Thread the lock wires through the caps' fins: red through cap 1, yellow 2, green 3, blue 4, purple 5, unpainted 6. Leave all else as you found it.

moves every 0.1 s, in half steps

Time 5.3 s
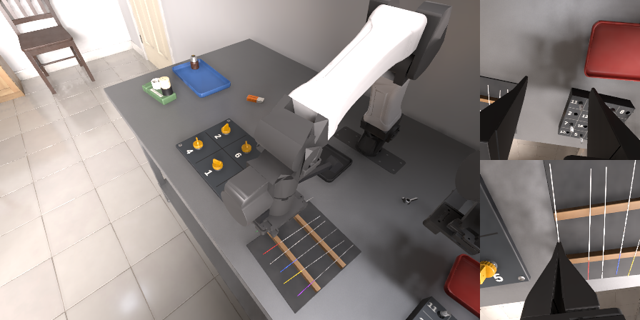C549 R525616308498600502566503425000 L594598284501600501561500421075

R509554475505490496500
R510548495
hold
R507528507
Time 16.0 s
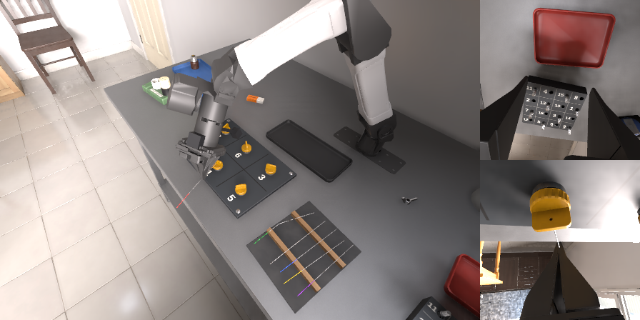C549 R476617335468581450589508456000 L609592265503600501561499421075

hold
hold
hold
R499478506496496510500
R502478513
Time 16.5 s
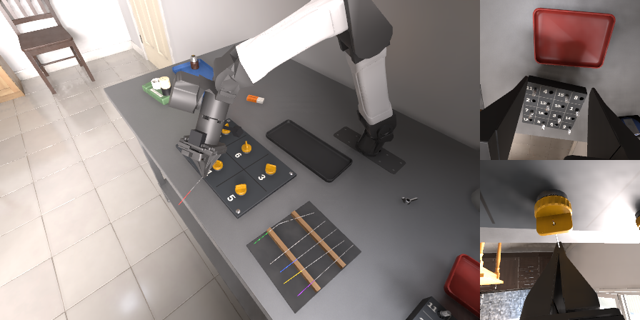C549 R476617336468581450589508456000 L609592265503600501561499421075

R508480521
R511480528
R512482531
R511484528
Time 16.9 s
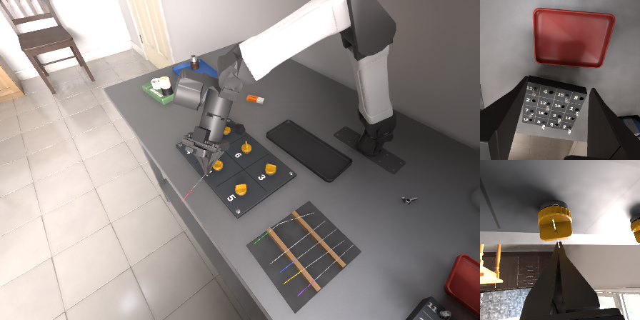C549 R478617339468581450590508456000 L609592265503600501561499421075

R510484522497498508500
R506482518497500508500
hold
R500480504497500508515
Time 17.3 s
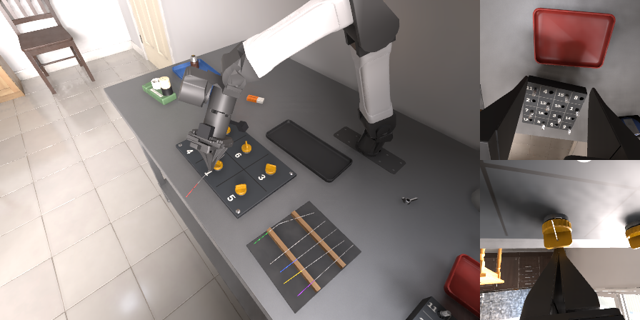C549 R480617342468581450589508456000 L609592265503600501561499421075

hold
R496480500497498508500
hold
hold
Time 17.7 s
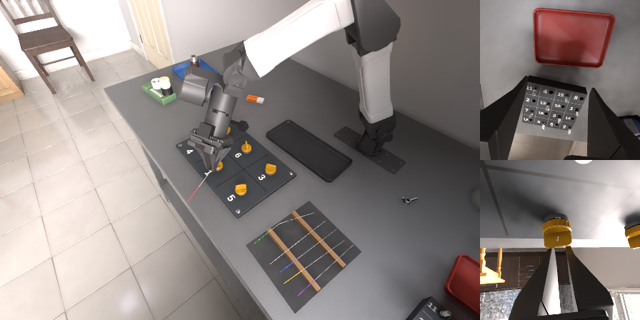C549 R480617342468581450589508456015 L609592265503600501561499421075

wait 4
R484454492498512511500
R474428481499526513500
R486418466498538515500
R504418448496548514500
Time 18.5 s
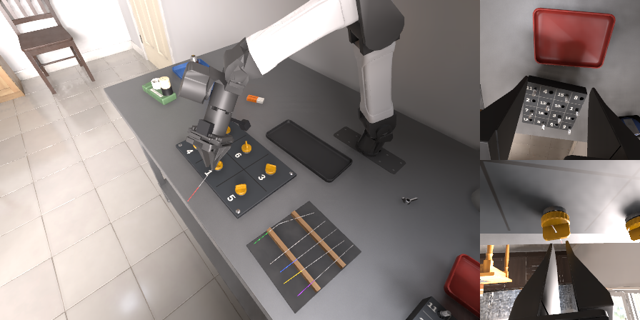C549 R480614341464580453586509450015 L609592265503600501561499421075

R538432427494550513500
R577460414494550506500
R609490415492552497500
R622506418494554494500
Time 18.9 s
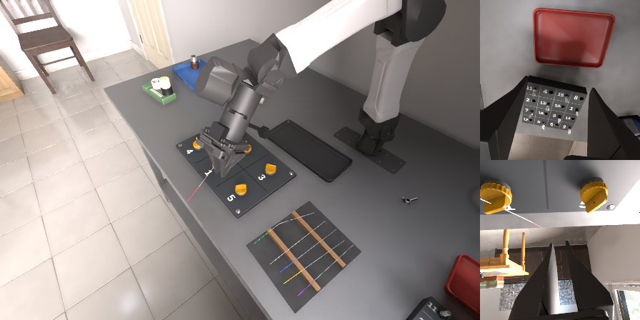C549 R490608328455579457577510437015 L609592265503600501561499421075

R625506420494556494500
R624500421492558497500
R619496421493558500500
R618496423493556500500
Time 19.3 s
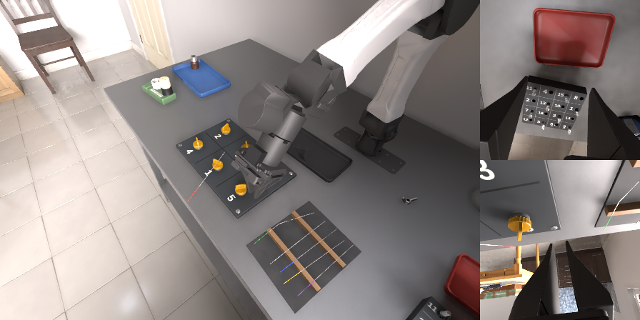C549 R509610316453581465566506425015 L609592265503600501561499421075

R619500426494554501500
R617502424496550500500
R609500412493540503500
R601498402491532506500
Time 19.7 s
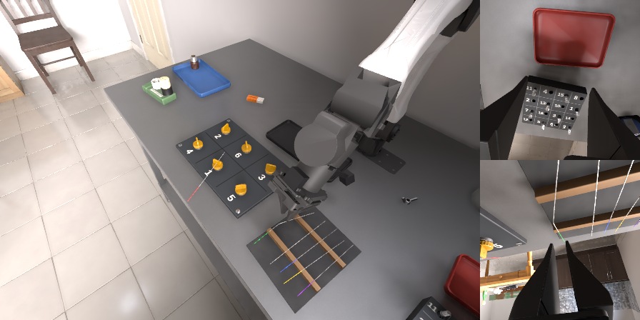C549 R525611303449580470555504416015 L609592265503600501561499421075

R599514408492522505500
R598534422496514502500
R586548445501508498500
R569558465507504497500
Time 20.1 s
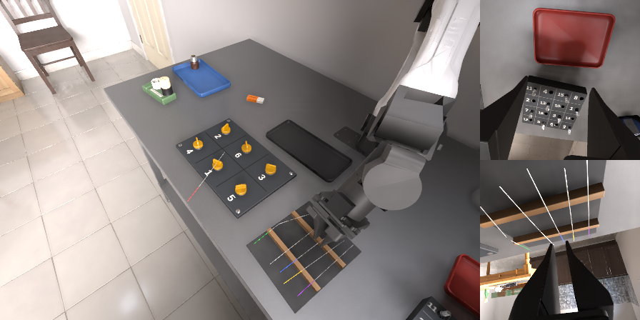C549 R539612291447579468553501415015 L609592265503600501561499421075

R546554483
hold
hold
R500512500502504501500
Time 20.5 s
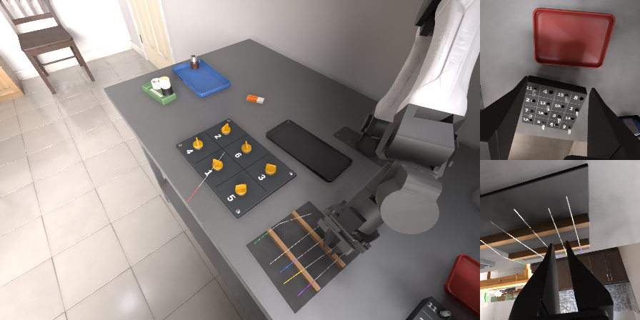C549 R543616289448580470553503415015 L609592265503600501561499421075

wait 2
R486520492497498501500
R477528484496496500500
R473536483
R477542488499496497500
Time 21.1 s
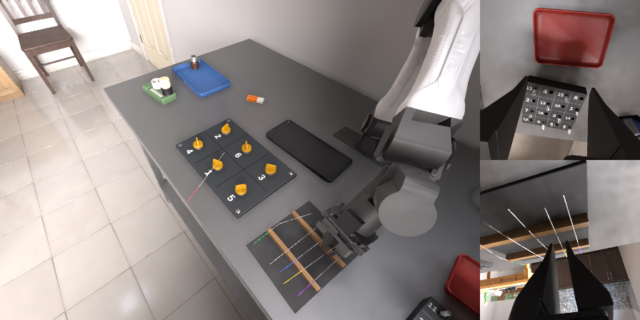C549 R542618288448580470553502415015 L609592265503600501561499421075

R486538496
R494532501502498497500
hold
hold
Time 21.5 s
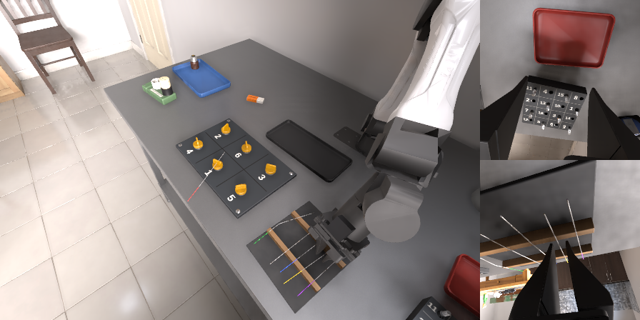C549 R540620288449580469553502415015 L609592265503600501561499421075

hold
hold
R501518506504498498485
hold
hold
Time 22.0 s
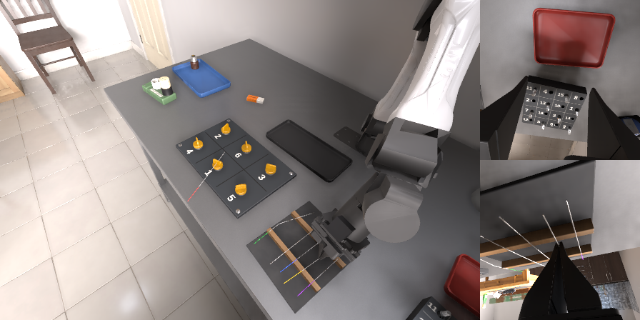C549 R540621287449580469553502415000 L609592265503600501561499421075

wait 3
R491472506503500499500
R480436513502502501500
R461422540502506501500
R441418569499510502500
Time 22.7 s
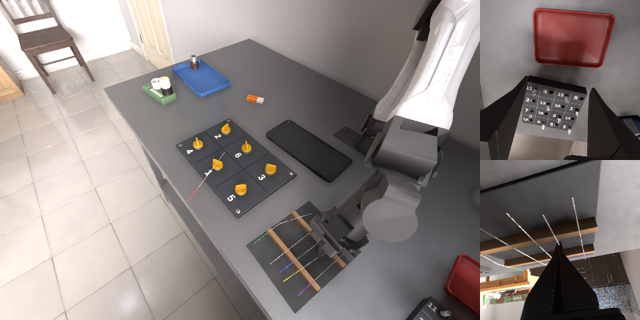C549 R539619289449581471553503415000 L609592265503600501561499421075

R417426597495518504500
R404450621497526505500
R401474637500530504500
R406494644502532501500
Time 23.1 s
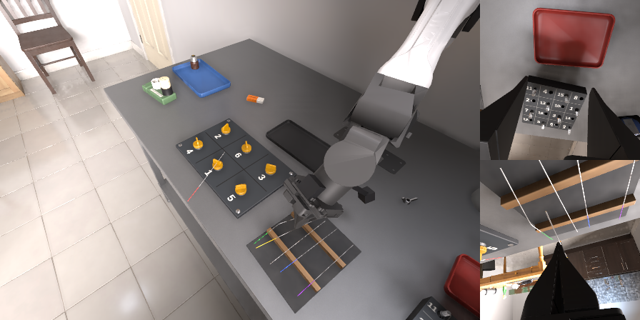C549 R525609301442578475542501409000 L609592265503600501561499421075

R408502645503534499500
R402500639503536499500
R400494635501538503500
R400492635501540503500
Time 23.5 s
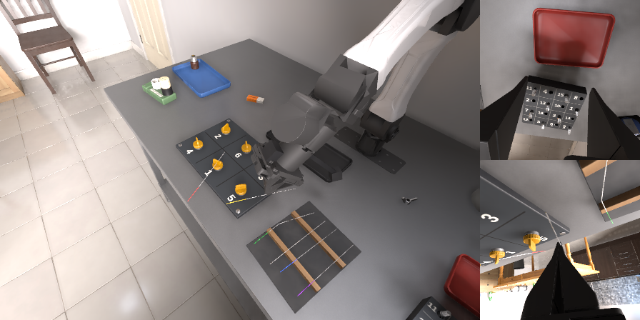C549 R512610322440579488524503403000 L609592265503600501561499421075

R400492635500542504500
R400492635500544504500
R405496641502546501500
R414498647506548499500
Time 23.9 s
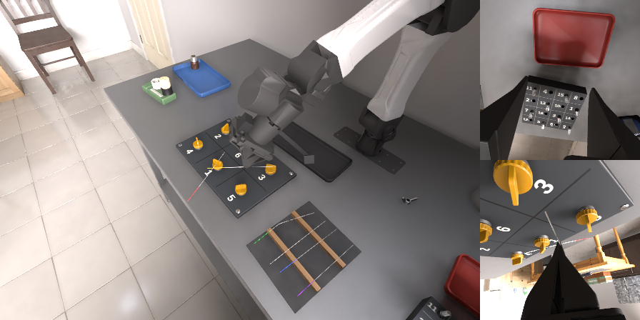C549 R501610341438579502502504400000 L609592265503600501561499421075

R417500649504550498500
R419502650502550497500
R421504654503552495500
R423508655501552494500
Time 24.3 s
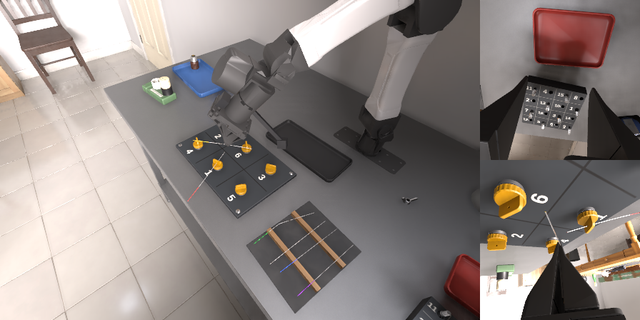C549 R489609361440578516480505402000 L609592265503600501561499421075

R423508655501548494500
R424508653501546494500
R416504648503540499500
R406500640501536506500
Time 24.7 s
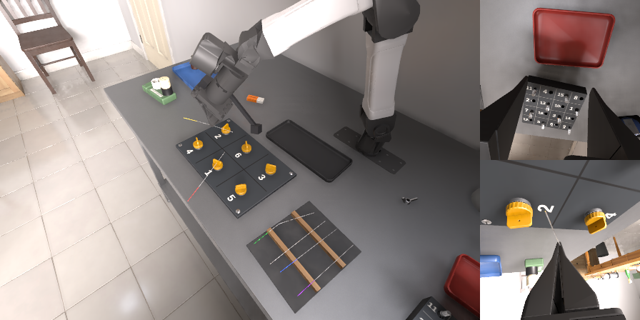C549 R477609381444578529460505408000 L609592265503600501561499421075

R399506625503530514500
R403514607503524518500
R447528566501516510500
R493536526501510503500
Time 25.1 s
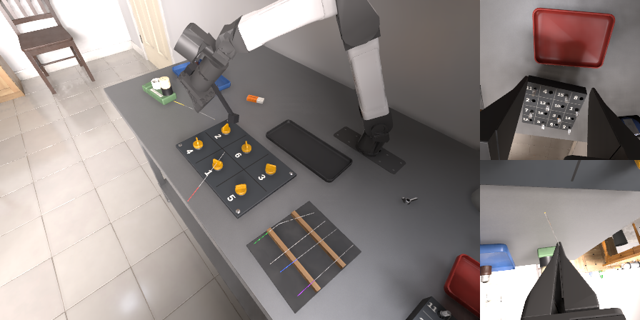C549 R465609396444575536449504414000 L609592265503600501561499421075

R520530498
R530520486
R532514482
R522492483501502503500
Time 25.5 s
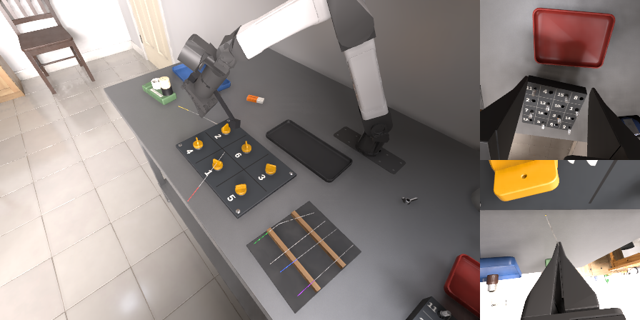C549 R468615397447577536448505415000 L609592265503600501561499421075

R506470487
R498462492
hold
hold
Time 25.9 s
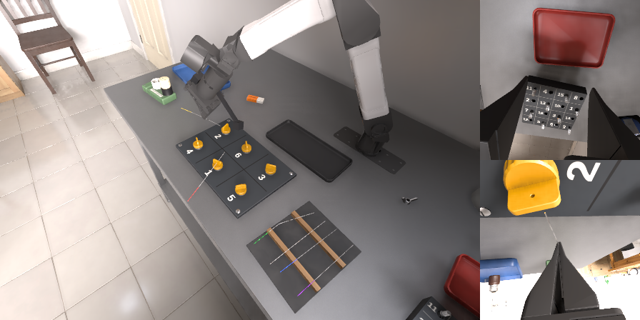C549 R470615395447577536448505415000 L609592265503600501561499421075

hold
hold
R504482493
R509480489
R512480489
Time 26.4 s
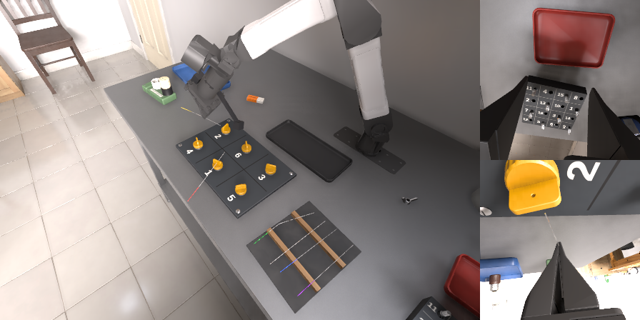C549 R470615395447577536448505415000 L609592265503600501561499421075

R513476487
hold
R504476493
R500478496
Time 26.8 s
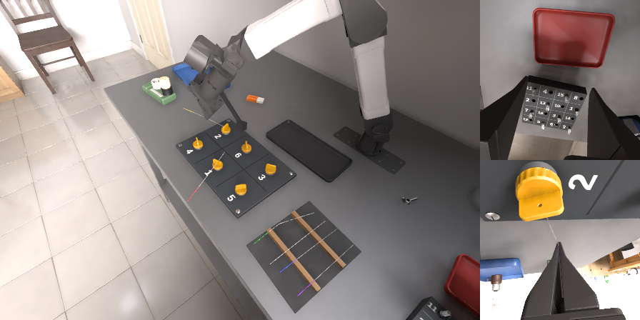C549 R472615394447577536448505415000 L609592265503600501561499421075

hold
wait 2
R499480494
R501480494
hold
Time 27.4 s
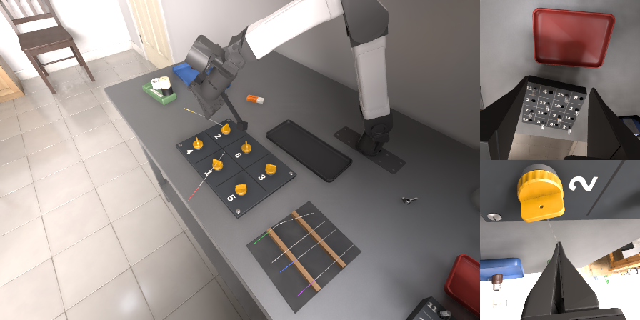C549 R473615394447577536448505415000 L609592265503600501561499421075

hold
hold
hold
R500478493
R505476489
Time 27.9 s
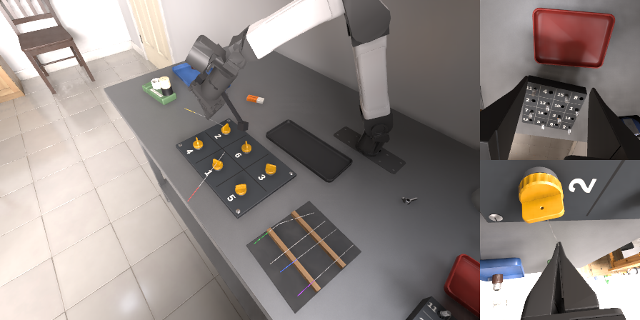C549 R473614393447577536448505415000 L609592265503600501561499421075

R509476485
R512476484
R510478487
hold
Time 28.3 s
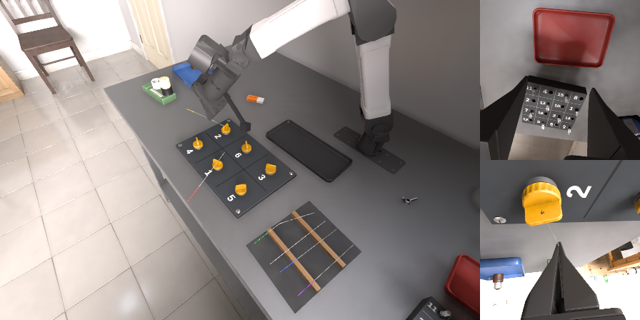C549 R475614391447577536448505415000 L609592265503600501561499421075

hold
hold
R501482494501504510500
R506482490502504513500
R515484483
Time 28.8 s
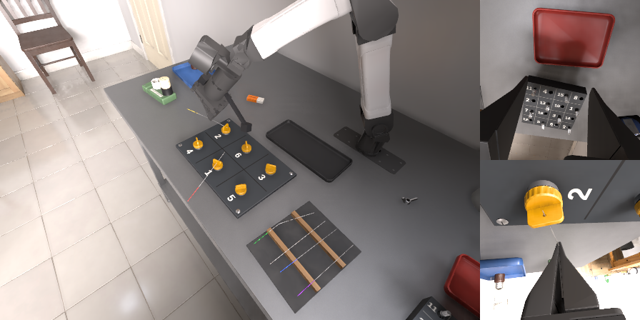C549 R476614391447577537448505415000 L609592265503600501561499421075

R524486480
R527488479501502510500
R526490481
R522490483500502507500
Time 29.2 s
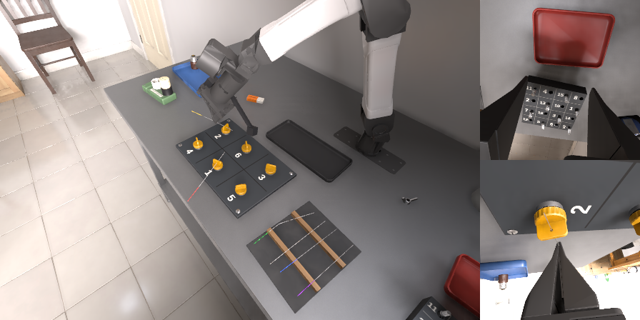C549 R479615389447576537447504415000 L609592265503600501561499421075

R516488486
R508486491
R503486495501502506515
hold
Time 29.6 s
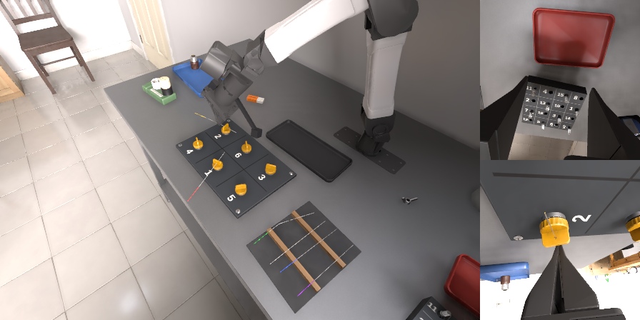C549 R482615387447576536447504415002 L609592265503600501561499421075

hold
hold
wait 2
R494454482500494507500
R494430464499486506500
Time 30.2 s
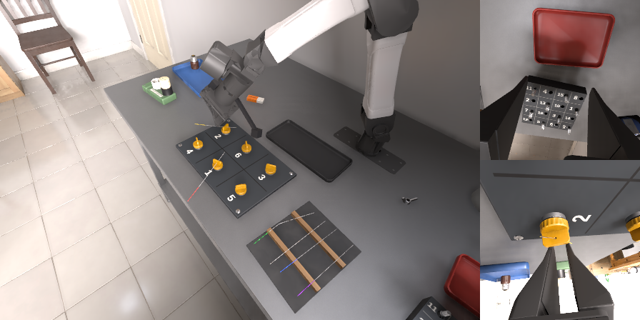C549 R482615387447576537447504415015 L609592265503600501561499421075

R514432431497478505500
R538444397495470504500
R561460371497460501500
R584484357498452496500
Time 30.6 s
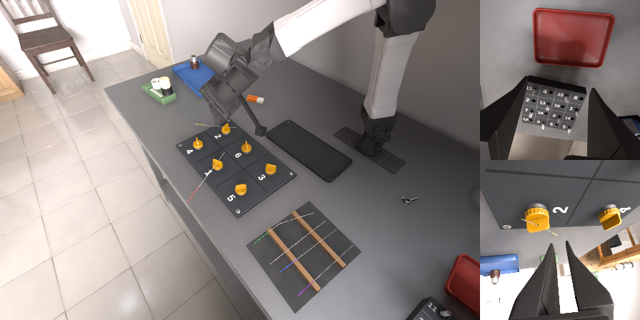C549 R484608378441575531455501411015 L609592265503600501561499421075

R605510353500448488500
R610520356501446487500
R611516362501448487500
R615512364501448487500
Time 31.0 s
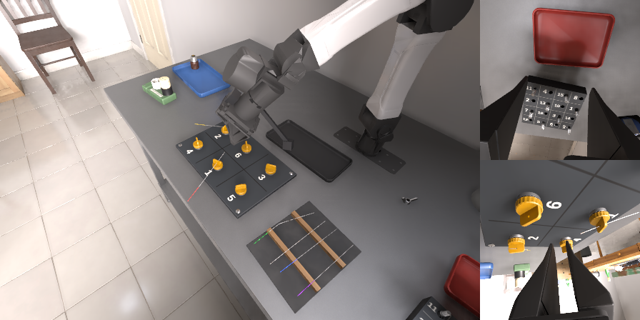C549 R496609358439577517477503403015 L609592265503600501561499421075

R615508364500450488500
R612508365499452490500
R605508368500456493500
R597506370500460496500
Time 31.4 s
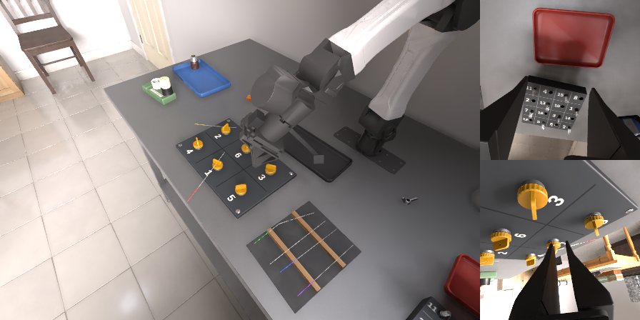C549 R508610341439579504498503400015 L609592265503600501561499421075

R580502366499464502500
R567500365497466505500
R563516379500470504500
R561534397501472503500
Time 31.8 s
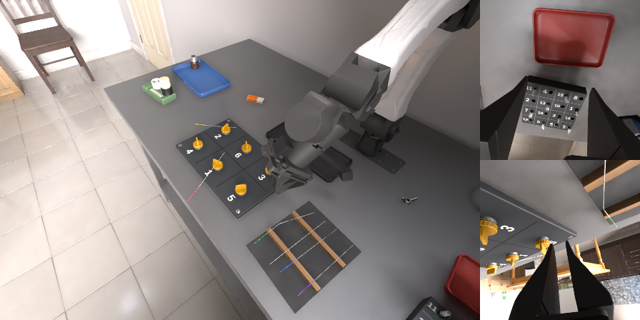C549 R521610319440579489521502402015 L609592265503600501561499421075

R553548422503478499500
R545556446507484497500
R533550473508490495500
R519534488
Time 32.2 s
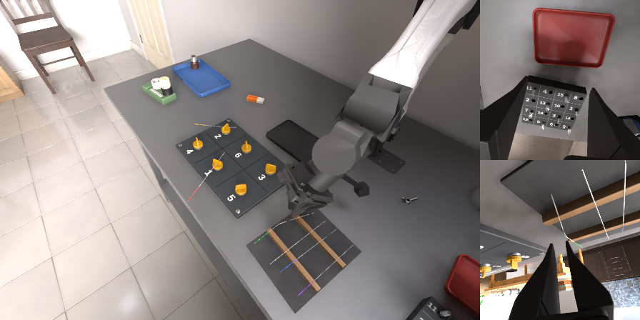C549 R528615309442580483532503405015 L609592265503600501561499421075

hold
hold
R486520492497500501500
R475530487496498502500
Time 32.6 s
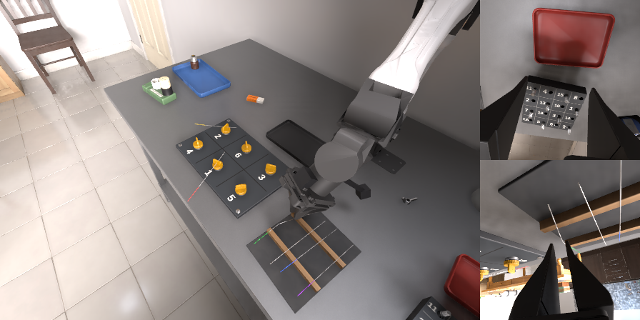C549 R529616308443580483533503406015 L609592265503600501561499421075

R474540489497496501500
R481546493499496497500
R488542500
R498536503502498497500
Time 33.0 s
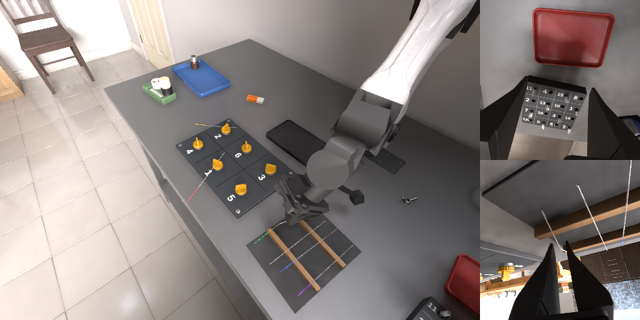C549 R526620307443580482533503406015 L609592265503600501561499421075

R502528504502498497500
hold
hold
hold
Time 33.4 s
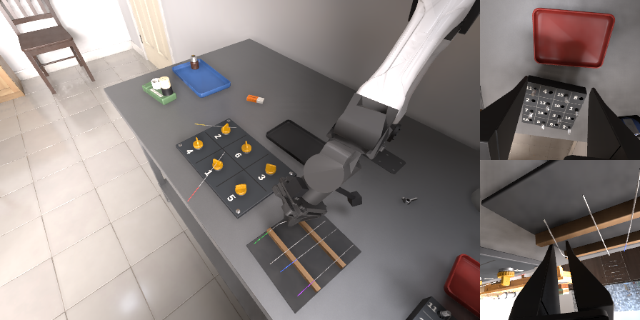C549 R526621307443580482533503406015 L609592265503600501561499421075

R501514503501498498485
hold
hold
hold
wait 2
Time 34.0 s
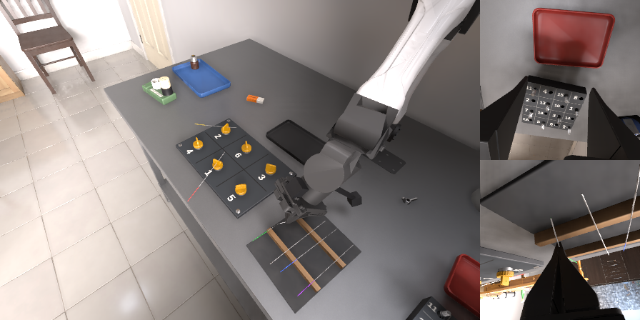C549 R526621307443580482533503406000 L609592265503600501561499421075

R502480497502484497500
R502448489504468498500
R493426481502454501500
R481410474499442506500
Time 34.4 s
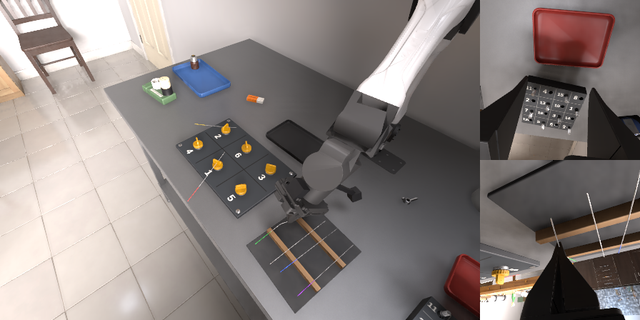C549 R526619307446582479542504409000 L609592265503600501561499421075

R467410473493436512500
R461428483493432515500
R464460497497430512500
R466484505502428508500
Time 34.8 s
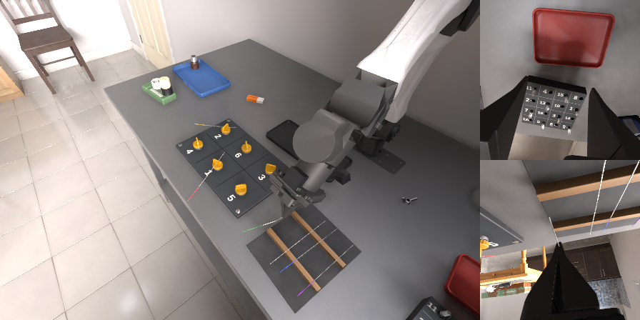C549 R522611306450579465562504421000 L609592265503600501561499421075

R471492508503426507500
R477496511502424504500
R481498512502424504500
R486500515502424501500
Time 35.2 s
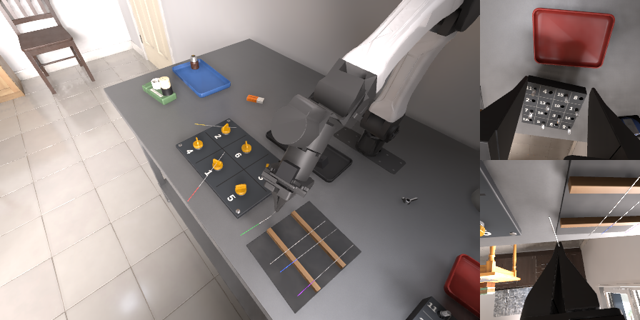C549 R518611309459579454580507441000 L609592265503600501561499421075

R487502520503426499500
R485500524502428501500
R469496523501436506500
R453494523497444512500
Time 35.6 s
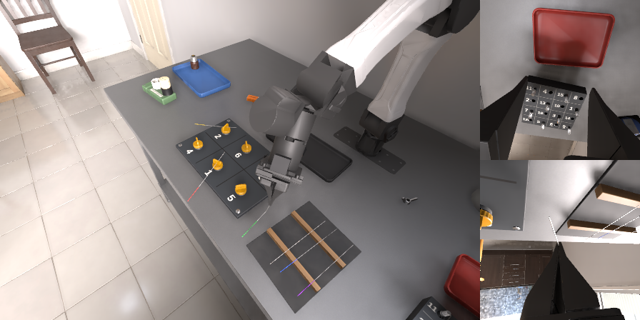C549 R514611313471579446592509463000 L609592265503600501561499421075

R450510523
R456530525496468510500
R478540531497480505500
R500538535499488502500
